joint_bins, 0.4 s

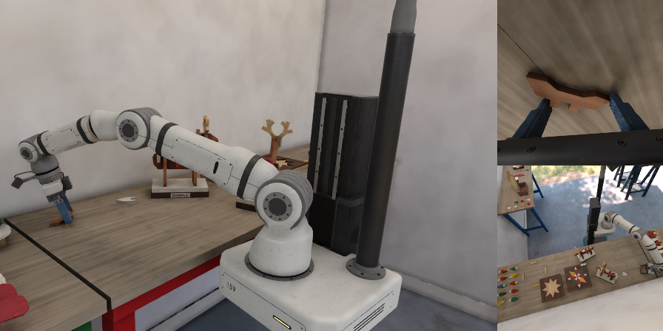R joints 63 67 44 -13 82 -42, 330 -640 15, -29 10 -95, -31 -95 0, 79. Torso joints 434. Base. Camera 674 514 490, -67 -70 -26, -73 68 5

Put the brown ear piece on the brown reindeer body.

128 124 127 128 132 127 160 128 128 128 128
